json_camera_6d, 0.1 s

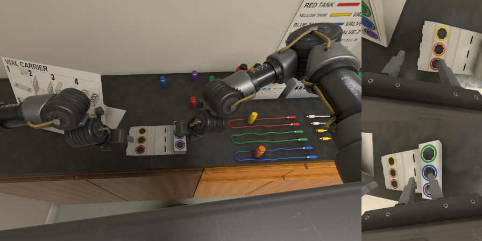R -3 48 642, -42 21 88, 90 6 42, 29. L -235 78 638, 11 22 97, 99 -4 -10, 72. Base. Head -7 56. Camera 643, 0 -56 -83
{"right": {"position": [-0.003, 0.048, 0.642], "rotation": [-0.041, -0.976, 0.216, 0.904, 0.056, 0.423], "gripper": 0.029}, "left": {"position": [-0.235, 0.078, 0.638], "rotation": [-0.017, -0.974, 0.225, 0.994, -0.041, -0.101], "gripper": 0.072}, "base": [0.000, 0.000, 0.000], "head": [-0.121, 0.979]}

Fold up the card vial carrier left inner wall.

{"right": {"position": [0.000, 0.053, 0.645], "rotation": [-0.035, -0.977, 0.209, 0.840, 0.085, 0.537], "gripper": 0.003}, "left": {"position": [-0.268, 0.088, 0.633], "rotation": [-0.011, -0.971, 0.240, 0.999, -0.001, 0.045], "gripper": 0.072}, "base": [0.000, 0.000, 0.000], "head": [-0.121, 0.979]}
